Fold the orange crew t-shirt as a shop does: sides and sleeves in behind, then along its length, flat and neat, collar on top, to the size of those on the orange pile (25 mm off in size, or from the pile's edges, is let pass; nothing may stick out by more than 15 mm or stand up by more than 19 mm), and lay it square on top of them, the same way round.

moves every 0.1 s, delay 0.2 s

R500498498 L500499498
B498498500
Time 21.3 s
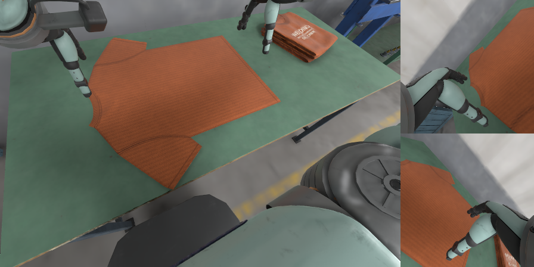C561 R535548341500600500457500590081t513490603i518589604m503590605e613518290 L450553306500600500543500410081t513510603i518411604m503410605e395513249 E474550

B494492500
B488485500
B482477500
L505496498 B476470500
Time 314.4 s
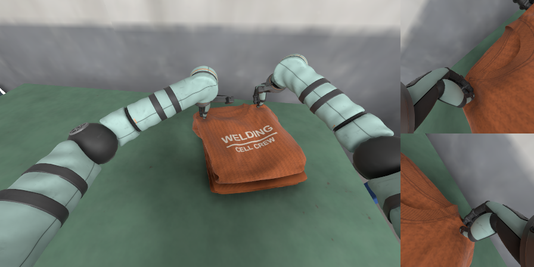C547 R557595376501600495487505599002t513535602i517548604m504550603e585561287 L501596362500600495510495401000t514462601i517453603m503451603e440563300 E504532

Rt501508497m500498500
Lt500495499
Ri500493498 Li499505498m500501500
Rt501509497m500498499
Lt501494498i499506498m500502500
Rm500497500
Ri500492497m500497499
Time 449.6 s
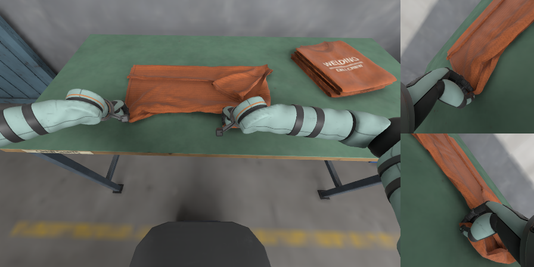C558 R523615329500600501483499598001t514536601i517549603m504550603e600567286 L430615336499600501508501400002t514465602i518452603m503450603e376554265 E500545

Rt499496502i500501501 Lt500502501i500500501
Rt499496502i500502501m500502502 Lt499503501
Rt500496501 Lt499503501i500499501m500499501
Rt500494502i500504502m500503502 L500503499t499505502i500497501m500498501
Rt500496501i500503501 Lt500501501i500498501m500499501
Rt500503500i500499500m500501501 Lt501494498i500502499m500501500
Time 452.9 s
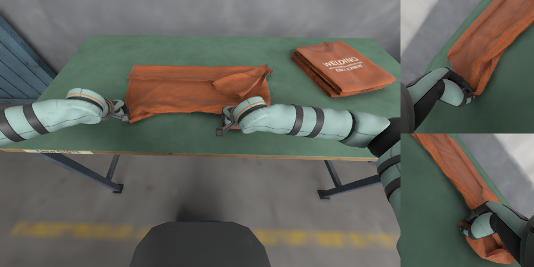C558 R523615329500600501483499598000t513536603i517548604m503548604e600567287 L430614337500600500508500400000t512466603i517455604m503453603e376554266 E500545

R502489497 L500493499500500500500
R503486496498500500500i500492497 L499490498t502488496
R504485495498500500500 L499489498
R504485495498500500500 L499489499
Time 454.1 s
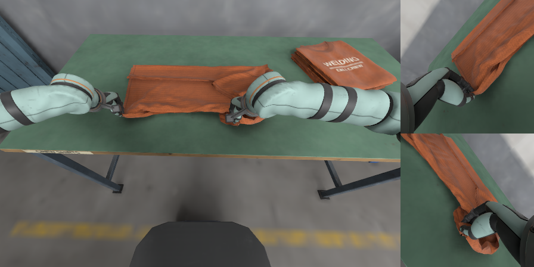C558 R529600324502599489485511598000t513537603i518548604m503548604e605553286 L428605337500600497508497400000t513465603i518454605m504454604e375548264 E500545

R510483492497501499500 L497491502499501500500
R510484492497501499500 L497491502
R509484492497501500500 L496492502499500500500
R509485493497501500500 L496493502498500499500
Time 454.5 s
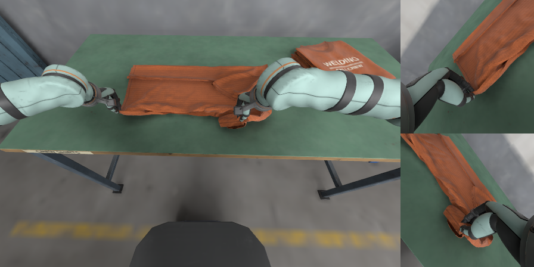C558 R533592320502599485487515598000t513537603i518548604m503548604e608547283 L426601338500600496507496400000t513465603i518454605m504454604e374546264 E500545

R510487493497501499500 L497493502
R509488493497501499500 L497494501499501500500
R508489493497502500500 L498496501
R508490494497502500500 L498497501499501500500
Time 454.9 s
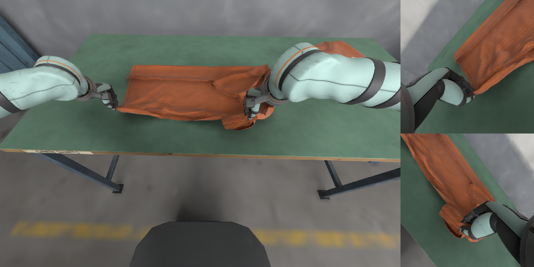C558 R537587318502598481489519598000t513537603i518548604m503548604e611541281 L424599339501600493506493400000t513465603i518454605m504454604e374545264 E500545

R508491494498502499500 L498497501498501500500
R508492494498502499500 L498497501
R508492494498502500500 L498498500499501500500
R508492494498502500500 L498497500499501500500
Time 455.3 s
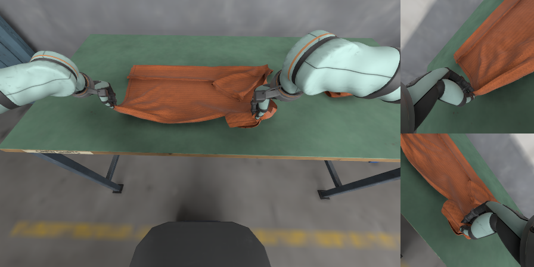C558 R540583315502597477492523597000t513537603i518548604m503548604e613538278 L423598340501600491505491401000t513465603i518454605m504454604e375545264 E500545

R508492494498502500500 L498497501499501500500
R508493494498502500500 L498497501499501500500
R508494495498502500500 L498498501499501500500
R507494495498502500500 L498498501499501501500
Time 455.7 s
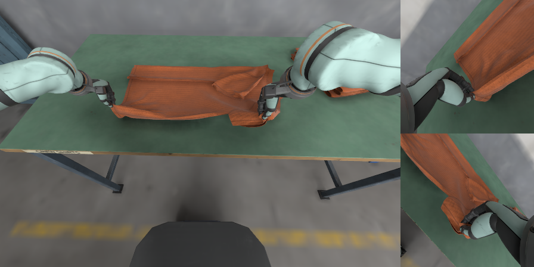C558 R543580313501597474495526597000t513537603i518548604m503548604e615535275 L422598341501599489503489401000t513465603i518454605m504454604e375545264 E500545

R506494495498502500500 L499498500499501500500
R506495496498502500500 L499498500499501500500
R505496496498502499500 L499498500499501500500
R503497497498502499500 L499498500498501500500
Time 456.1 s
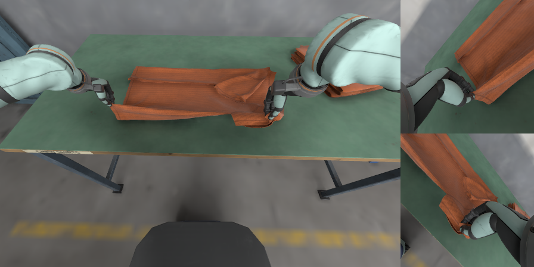C558 R546578311500596471498529596000t513537603i518548604m503548604e617533273 L421598341500599488502488401000t513465603i518454605m504454604e375544265 E500545

R502497498498502500500
hold
hold
hold
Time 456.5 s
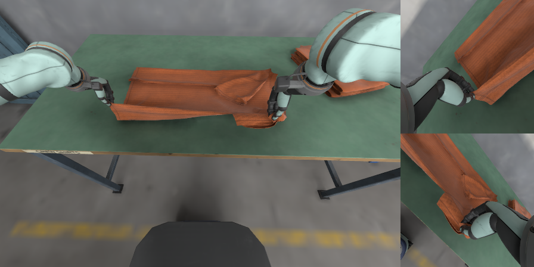C558 R547578310500595469501531595000t513537603i518548604m503548604e617532272 L421598341500599486500486401000t513465603i518454605m504454604e375544265 E500545

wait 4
L500498498 B501500500
L500498496 B502500500
L501498495 B504500500
L500499493 B506500500
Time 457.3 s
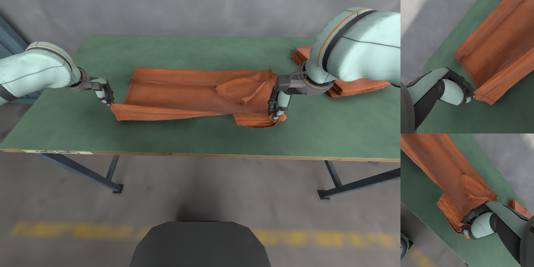C558 R547578311500595469501531595000t513537603i518548604m503548604e617532272 L421598341500599486500486401000t513465603i518454605m504454604e375544265 E500545

L500499492 B508500500
L500499491 B509500500
L500498489 B510500500
L500498487 B512500500
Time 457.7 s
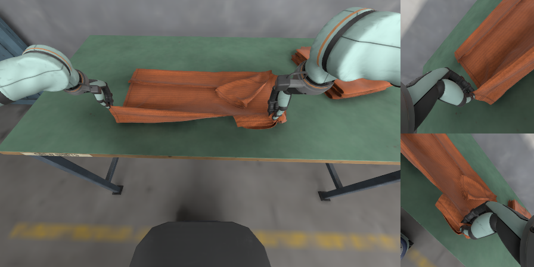C558 R547578311500595469501531595000t513537603i518548604m503548604e617532273 L421598338500599486501486401000t513465603i518454605m504454604e374543263 E500545

L500498486 B513500500
L501499486 B514500500
L501498485 B515500500
L500498484 B515500500
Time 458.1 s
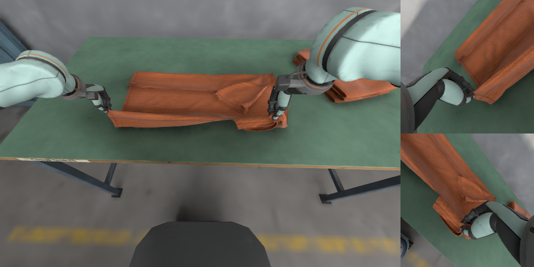C558 R547578311500595469501531595000t513537603i518548604m503548604e617532272 L421598331500599486501486401000t513465603i518454605m504454604e372541258 E500545

L500499483 B516500500
L500498482 B516500500
L500498483 B516500501
L500498484 B516500501
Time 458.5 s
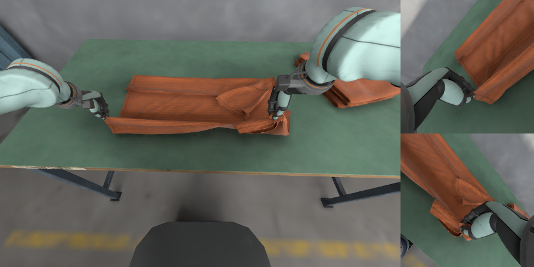C558 R547578311500595469501531595000t513537603i518548604m503548604e617532273 L421598325500599486500486401000t513465603i518454605m504454604e370539254 E500545

L500498484 B516500500
L501499484 B515500500
L501499484 B514500500
L500498485 B514500500
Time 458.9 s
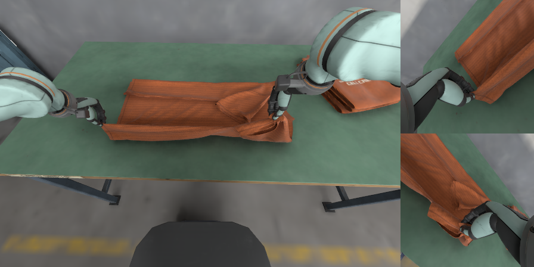C558 R547578310500595469501531595000t513537603i518548604m503548604e617532272 L421598317500599486501486401000t513465603i518454605m504454604e369535248 E500545

L500498486 B513500500
L500499488 B512500500
L500499490 B510500500
L500498491 B509500500
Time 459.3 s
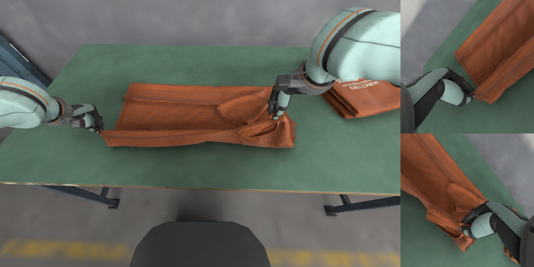C558 R547578311500595469501531595000t513537603i518548604m503548604e617532272 L421598313500599486501486401000t513465603i518454605m504454604e368533245 E500545

L500498491 B507500500
L500498493 B506500500
L500498495 B504500500
L501499497
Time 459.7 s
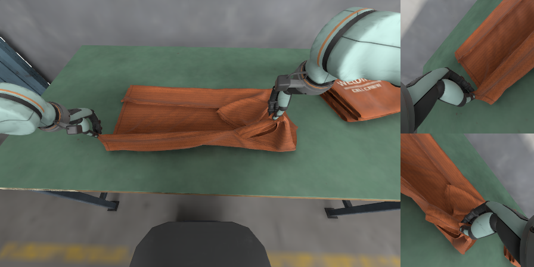C558 R547578310500595469501531595000t513537603i518548604m503548604e617532272 L421598310500599486500486401000t513465603i518454605m504454604e368531243 E500545

hold
L500498498
hold
hold
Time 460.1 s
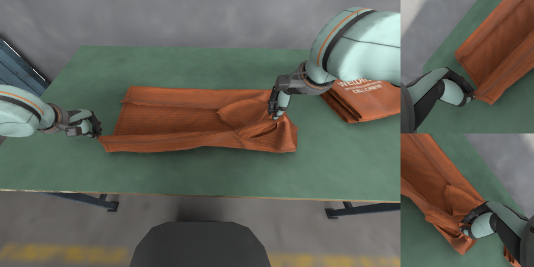C558 R547578311500595469501531595000t513537603i518548604m503548604e617532273 L421598309500599486500486401000t513465603i518454605m504454604e368531243 E500545

hold
hold
hold
R500499500499500500500 L500498500499500500500
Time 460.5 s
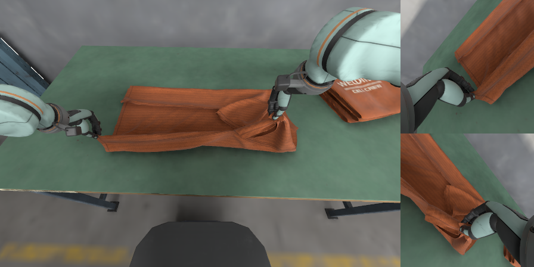C558 R547578311500595469501531595000t513537603i518548604m503548604e617532273 L421598309500599486501485401000t513465603i518454605m504454604e368531243 E500545

R500499503 L500498501497500500500
R500500507498500500500 L501499503497500500500
R500501510 L501500506497500500500
R500501513499500500500 L501500507497500500500
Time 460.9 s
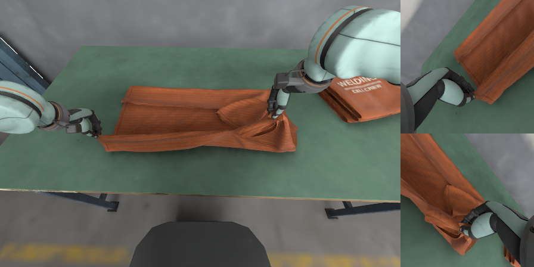C558 R547578312500594467501533594000t513537603i518548604m503548604e616533274 L421598310500598482501482402000t513465603i518454605m504454604e368532244 E500545

R500501516498500500500 L500499508497500500500
R500502517 L500499509497501500500
R500503518499500500500 L501500510497501500500
R499503519499500500500 L501500510497500501500
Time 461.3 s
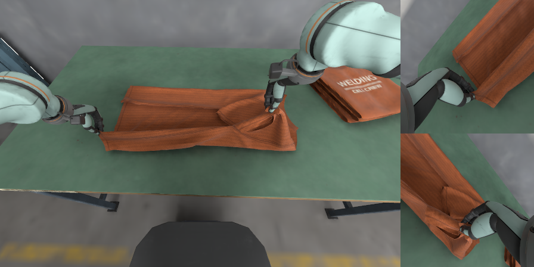C558 R547579319500593464501536593000t513537603i518548604m503548604e613535277 L421598314500597477500477403000t513465603i518454605m504454604e369535249 E500545

R499503519498500500500 L501500511498500501500
R500504519 L501500510498500500500
R500504518499500500500 L501500509497500500500
R500504516499500500500 L502500509497500500500
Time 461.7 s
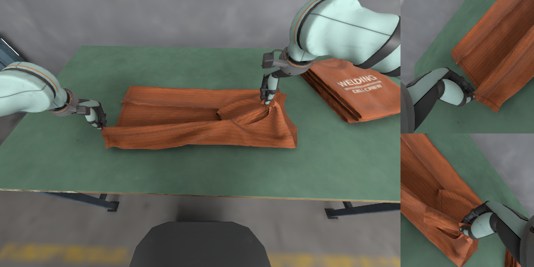C558 R547581328500592461501539592000t513537603i518548604m503548604e609537282 L421599319500596473500473404000t513465603i518454605m504454604e370538254 E500545

R500504514499500500500 L501501508497500500500
R500505513499500500500 L501501507497500500500
R500507512499500500500 L501502507498500500500
R500509512499500500500 L501503507498500500500
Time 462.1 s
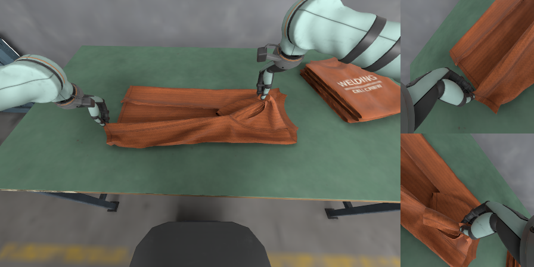C558 R547584335500591459501541591000t513537603i518548604m503548604e605540285 L422600322500595468500468405000t513465603i518454605m504454604e372541259 E500545

R500511512499500500500 L501504507497500500500
R500513512499500500500 L501505507497500500500
R500515512499500500500 L501506507498500500500
R500516512498500500500 L500506507498500501500
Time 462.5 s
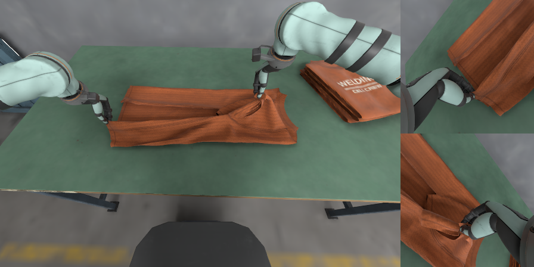C558 R546589341500590457501543590000t513537603i518548604m503548604e602543288 L422602326500593464500464407000t513465603i518454605m504454604e374543263 E500545

R500515512 L501506507498500501500
R500515511499500500500 L501506507498500500500
R500515510499500500500 L501506506497500500500
R500514509499500500500 L501505505497500500500
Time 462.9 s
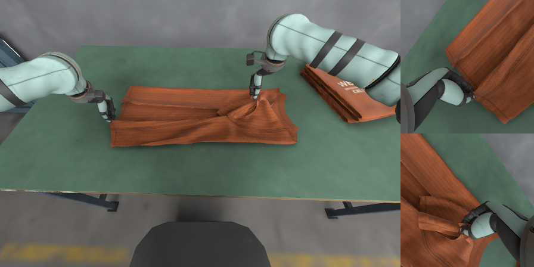C558 R546598347500588453500547588000t513537603i518548604m503548604e597548291 L422606330500592460500460408000t513465603i518454605m504454604e376546266 E500545

R500513508499500500500 L501505505498500500500
R500511507499500500500 L501504504498500500500
R500509505499500500500 L500503503498500500500
R501506503499500500500 L500502502497500500500
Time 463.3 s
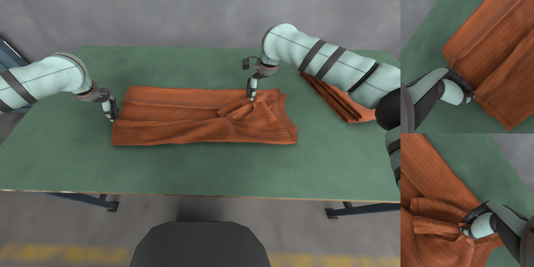C558 R546603351500588452501548588000t513537603i518548604m503548604e593552293 L422608332500590456500456410000t513465603i518454605m504454604e378549270 E500545

R501503501499500500500 L501501501497500500500
hold
R500499499
R500498499
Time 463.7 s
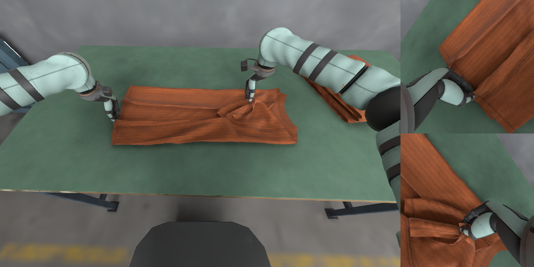C558 R546606352500587450501550587000t513537603i518548604m503548604e592553293 L422610333500588453500453412000t513465603i518454605m504454604e380550271 E500545

hold
hold
R501499500
L501498500
R501499501 L501499502
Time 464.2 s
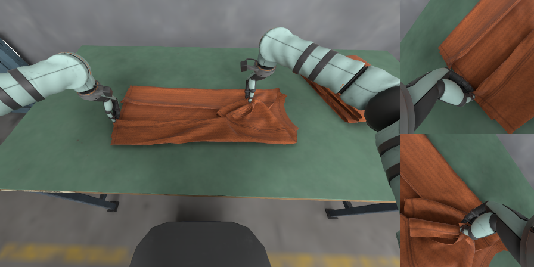C558 R546606352500587450501550587000t513537603i518548604m503548604e591553294 L422610333500588453500453412000t513465603i518454605m504454604e380550271 E500545

R502499503 L501499503
R502500504 L501499503
R502500504 L500499504i499509496
R503500505 L500499505
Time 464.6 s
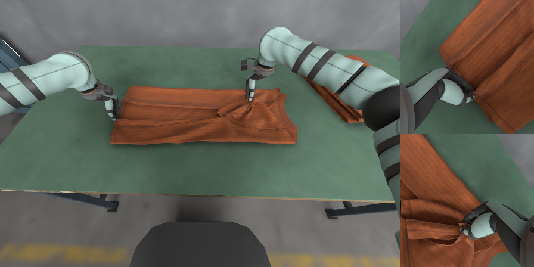C558 R547606354500587450500550587000t513537603i518548604m503548604e590554294 L423610334500588453500453412000t513465603i518454605m504454604e381550273 E500545

R503501506 L501499505
R503501506 L501500506
R503501506 L501500506t502488495
R503500506 L501499506
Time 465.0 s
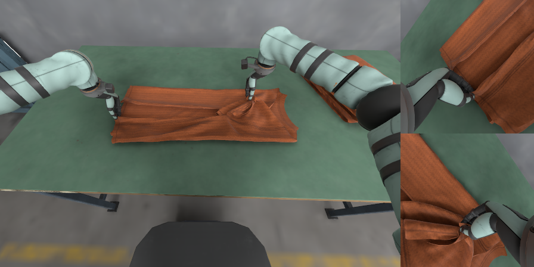C558 R548607357500587450500550587000t513537603i518548604m503548604e588554295 L423610337500588453500453412000t512465603i517454605m504454604e382551274 E500545

R503500506 L502499505
R503500505 L501499505
R503500505500500500500 L501499505
R502500504 L501499504
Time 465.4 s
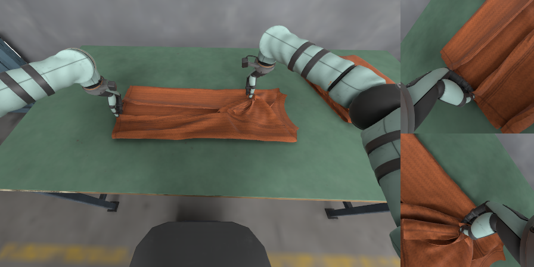C558 R549608360500587450501550587000t513537603i518548604m503548604e586555296 L423611340500588453500453412000t512465603i517454605m504454604e384552276 E500545

R501500503 L501499503
R502499502
L501498500
hold
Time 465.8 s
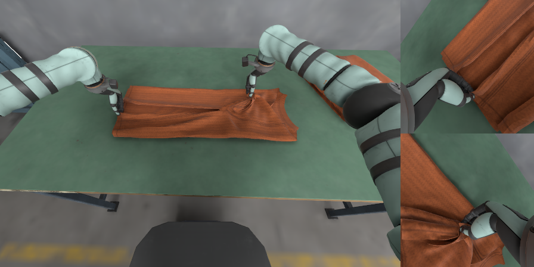C558 R550609362500587450500550587000t513537603i518548604m503548604e583555297 L423611342500588453500453412000t512465603i517454605m504454604e385552277 E500545

hold
L500499499
hold
hold
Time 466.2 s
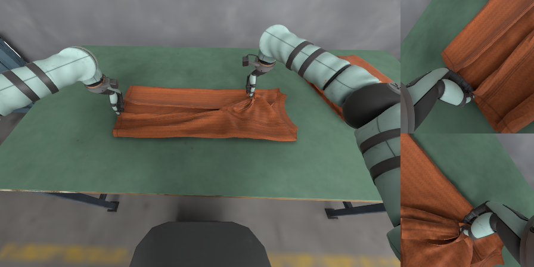C558 R550608362500587450500550587000t513537603i518548604m503548604e583555297 L423611342500588453500453412000t512465603i517454605m504454604e385553278 E500545

hold
R500495497 L500496498
R500492495 L500494497
R501487492 L500491495
R500482489 L500489494
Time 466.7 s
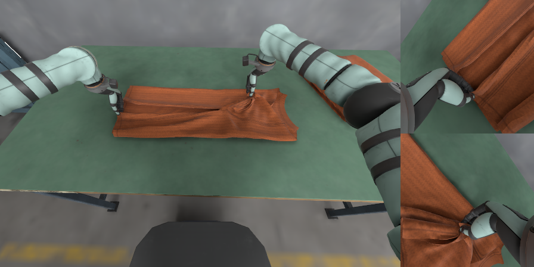C558 R550607361500587450501550587000t513537603i518548604m503548604e584555296 L423610341500588453500453412000t512465603i517454605m504454604e385552277 E500545

R500479486 L500487493
R500478485 L500487492
R500479485499500501500 L500488491
R500480484 L500488491
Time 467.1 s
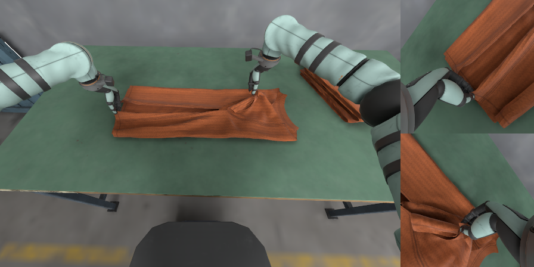C558 R549599356500587450500550587000t513537603i518548604m503548604e590550295 L423606339500588453500453412000t512465603i517454605m504454604e383549275 E500545

R500481483 L500489490
R499482482 L500489489
R500482480499500500500 L500489487
R500481478 L499490486501500500500
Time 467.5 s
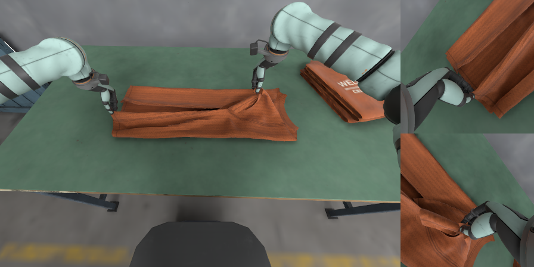C558 R549591349499587450500550587000t513537603i518548604m503548604e596546292 L423601335500588453500453412000t512465603i517454605m504454604e381546273 E500545

R500481477499500500500 L499490484
R500482475498500500500 L500490483
R500483474 L500490483500500500500
R500484475 L500491484501500500500
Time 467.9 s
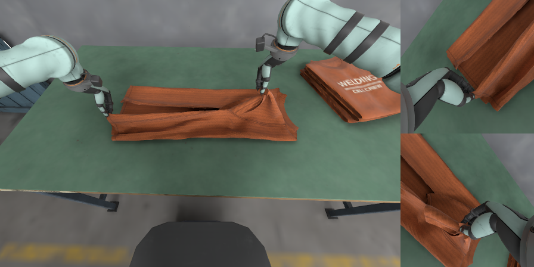C558 R549584339500586449500551586000t513537603i518548604m503548604e601540288 L422598329500589454500454411000t512465603i517454605m504454604e377543268 E500545

R500486475 L500492484
R500488474498500500500 L499493483
R499491475 L499495484500500500500
R500494477 L500497485
